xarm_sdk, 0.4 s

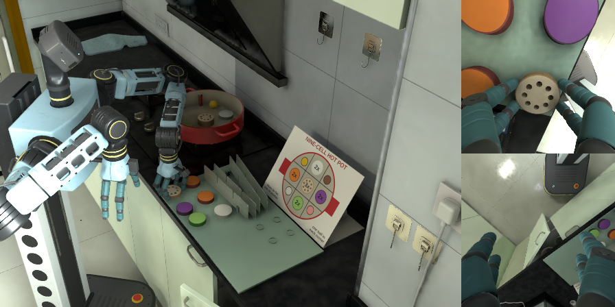R 329 -292 338, 0 0 -100, 0 100 0, 112, tips 19 -66 131, 19 66 131, -19 66 131, -19 -66 131. L 323 131 25, 0 0 -100, -53 -85 0, 53, tips 19 34 131, 19 -35 131, -19 -35 131, -19 34 131. Base. Camera 784 -1273 1213, -14 80 -58, 98 18 0
right.set_servo_cartesian([328.7, -292.1, 338.2, 179.8, 0.0, -180.0])
right.set_gripper_position(850)
right.move_thumb(18.6, -65.9, 131.1)
right.move_index(18.6, 65.7, 131.2)
right.move_middle(-18.6, 65.7, 131.2)
right.move_ring(-18.6, -65.7, 131.2)
left.set_servo_cartesian([323.5, 130.6, 25.4, -179.8, -0.2, -32.1])
left.set_gripper_position(403)
left.move_thumb(18.7, 34.0, 131.1)
left.move_index(18.6, -35.2, 131.1)
left.move_middle(-18.6, -35.1, 131.3)
left.move_ring(-18.6, 34.1, 131.0)
base.move(0.0, 0.0, 0.0)

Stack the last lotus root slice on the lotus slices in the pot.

right.set_servo_cartesian([328.6, -292.0, 338.2, 179.9, 0.0, -180.0])
right.move_thumb(18.6, -65.8, 131.2)
left.set_servo_cartesian([329.9, 144.3, 75.0, -179.8, -0.1, -32.6])
left.set_gripper_position(370)
left.move_thumb(18.7, 33.0, 131.3)
left.move_index(18.6, -32.0, 130.9)
left.move_middle(-18.6, -32.3, 131.2)
left.move_ring(-18.6, 30.9, 130.8)
base.move(0.1, -0.1, 0.0)
